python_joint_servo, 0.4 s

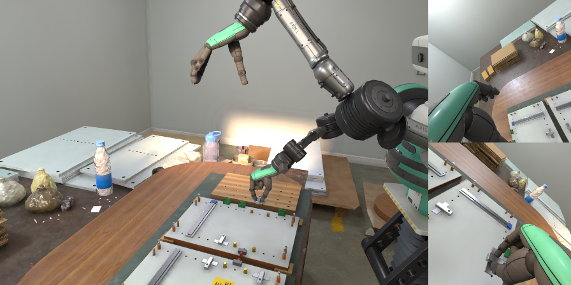R joints 59 43 -77 111 29 -82 80, 480 -120 308, 1 -1 -100, 98 -19 1, 2, tips 15 35 124, 16 58 126, 7 45 63, -10 43 56, -22 42 51. L joints 108 14 -49 51 52 -103 25, 597 142 768, 0 0 -100, -100 0 0, 96, tips 15 12 123, 21 -106 124, 4 -106 125, -13 -107 122, -28 -104 102. Torso joints 409. Base. Camera 484 937 884, 15 -93 -33, -99 -16 2
right.servo_j([1.027, 0.755, -1.348, 1.943, 0.500, -1.426, 1.391])
right.gripper.move(0.002)
right.move_thumb(0.015, 0.035, 0.124)
right.move_index(0.016, 0.058, 0.126)
right.move_middle(0.007, 0.045, 0.063)
right.move_ring(-0.010, 0.043, 0.056)
right.move_little(-0.022, 0.042, 0.051)
left.servo_j([1.878, 0.251, -0.861, 0.883, 0.906, -1.792, 0.434])
left.gripper.move(0.096)
left.move_thumb(0.015, 0.012, 0.123)
left.move_index(0.021, -0.106, 0.124)
left.move_middle(0.004, -0.106, 0.125)
left.move_ring(-0.013, -0.107, 0.122)
left.move_little(-0.028, -0.104, 0.102)
torso.move(0.409)
base.move(0.000, 0.000, 0.000)

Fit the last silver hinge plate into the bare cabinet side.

right.servo_j([1.029, 0.473, -1.405, 1.857, 0.429, -1.575, 1.512])
right.gripper.move(0.000)
right.move_thumb(0.017, 0.050, 0.119)
right.move_index(0.019, 0.044, 0.120)
right.move_little(-0.022, 0.042, 0.050)
